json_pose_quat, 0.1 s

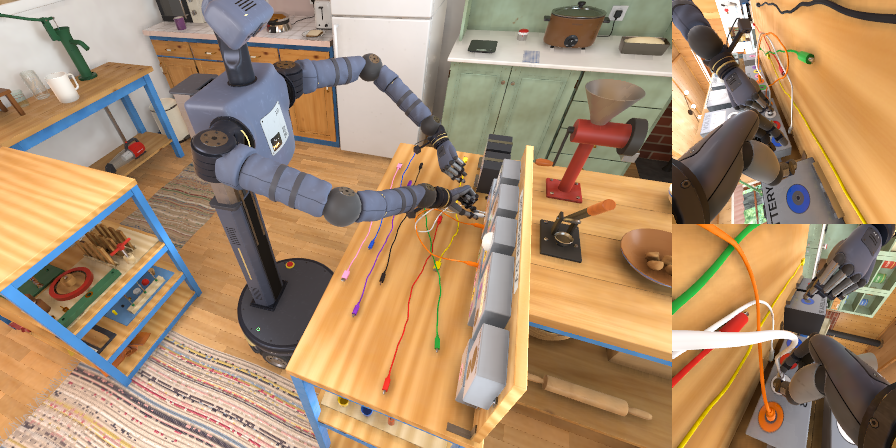R 730 73 913, 83 -9 -55, 11 99 0, 0, tips 15 36 124, 16 57 125, 7 45 63, -10 42 56, -22 41 51. L 685 257 919, 81 -8 -57, 10 100 0, 13, tips 15 -27 124, 15 -67 125, 7 -44 74, -10 -40 66, -21 -39 60. Base. Camera 585 -811 1691, -25 67 -70, 96 29 -7
{"right": {"position": [0.730, 0.073, 0.913], "rotation": [0.476, 0.046, 0.878, -0.026], "gripper": 0.000, "thumb": [0.015, 0.036, 0.124], "index": [0.016, 0.057, 0.125], "middle": [0.007, 0.045, 0.063], "ring": [-0.010, 0.042, 0.056], "little": [-0.022, 0.041, 0.051]}, "left": {"position": [0.685, 0.257, 0.919], "rotation": [0.461, 0.043, 0.886, -0.023], "gripper": 0.013, "thumb": [0.015, -0.027, 0.124], "index": [0.015, -0.067, 0.125], "middle": [0.007, -0.044, 0.074], "ring": [-0.010, -0.040, 0.066], "little": [-0.021, -0.039, 0.060]}, "base": [0.000, 0.000, 0.000]}

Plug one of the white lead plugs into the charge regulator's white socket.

{"right": {"position": [0.733, 0.073, 0.915], "rotation": [0.452, 0.055, 0.890, -0.029], "thumb": [0.020, 0.069, 0.107], "index": [0.023, 0.025, 0.107], "ring": [-0.010, 0.043, 0.056], "little": [-0.021, 0.040, 0.052]}, "left": {"little": [-0.021, -0.040, 0.060]}}
